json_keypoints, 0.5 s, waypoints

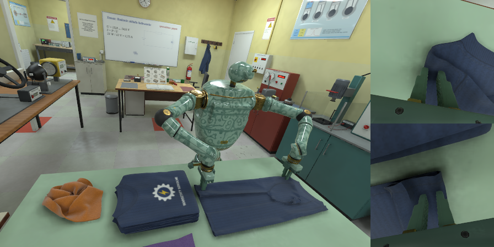R 439 -263 796, 1 0 -100, -100 2 -1, 16. L 447 308 797, 0 0 -100, 100 -2 0, 16. Base. Camera 1032 -621 1459, -86 30 -41, 28 95 13
{"right": {"points": [436.9, -263.2, 916.2, 456.3, -263.6, 796.5, 420.8, -262.8, 796.0]}, "left": {"points": [447.0, 308.0, 916.7, 465.5, 307.5, 796.8, 429.4, 308.2, 796.6]}, "base": [0.0, 0.0, 0.000]}

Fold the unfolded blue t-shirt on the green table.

{"right": {"points": [403.5, -258.0, 916.2, 421.3, -258.7, 796.2, 385.8, -257.9, 796.2]}, "left": {"points": [412.8, 312.8, 911.7, 430.5, 312.5, 791.6, 394.4, 313.1, 791.7]}, "base": [-0.1, 0.0, 0.000]}
